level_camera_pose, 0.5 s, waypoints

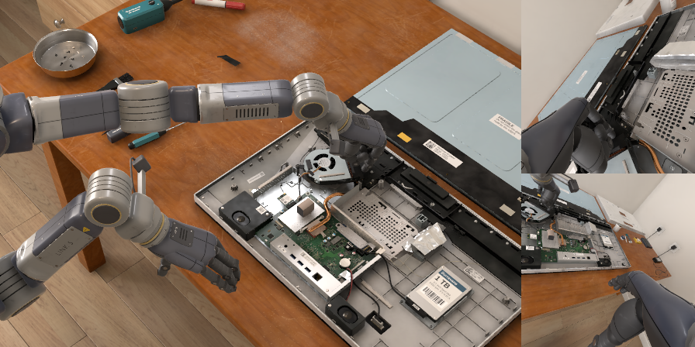R -142 1195 819, 0 100 0, 100 0 -7, 96, tips 15 -12 123, 21 106 124, 4 106 125, -13 107 122, -28 104 102. L 168 1319 1153, 0 100 1, -98 0 -20, 0, tips 21 -44 80, 17 -48 124, 6 -43 74, -10 -40 66, -22 -39 60. Camera 1363, -2 76 65, 100 3 0
R465799455500600500600500493096t500500500i500500500m500500500r500500500l500500500 L542830538500600501402500480000t500500500i500500500m500500500r500500500l500500500

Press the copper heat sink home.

L540830539m500500501
